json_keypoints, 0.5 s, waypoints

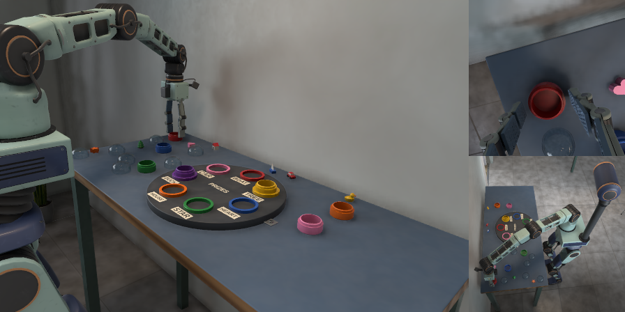R 640 331 39, 0 0 -100, -2 -100 0, 67. Base. Camera -142 -792 412, 66 67 -33, 72 -69 4
{"arm": {"points": [639.7, 330.9, 159.2, 640.3, 374.4, 39.2, 638.8, 287.3, 39.3]}, "base": [0.0, 0.0, 0.000]}

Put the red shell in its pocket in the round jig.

{"arm": {"points": [639.7, 330.4, 153.2, 640.7, 363.8, 33.4, 639.6, 298.3, 33.0]}, "base": [-0.3, 0.0, 0.000]}
